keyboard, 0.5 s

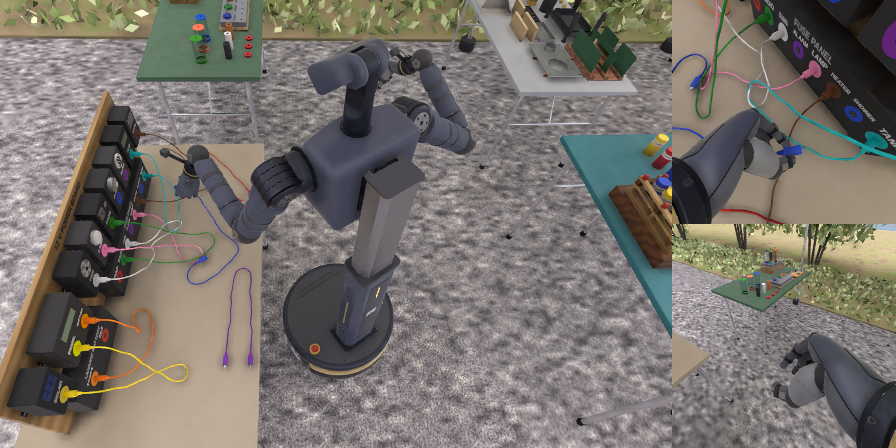R 198 940 1292, -51 85 -14, -28 0 96, 13, tips 15 27 124, 16 67 126, 6 43 74, -10 40 66, -22 39 60. L -513 1192 953, -40 77 51, 18 -47 86, 3, tips 16 -33 124, 17 -58 125, 6 -45 63, -10 -43 56, -22 -41 51. Base. Camera 2057, 5 82 56, 100 -6 0

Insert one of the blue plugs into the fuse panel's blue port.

R> x1 L> a74 f10 w11 i5 q23 x3
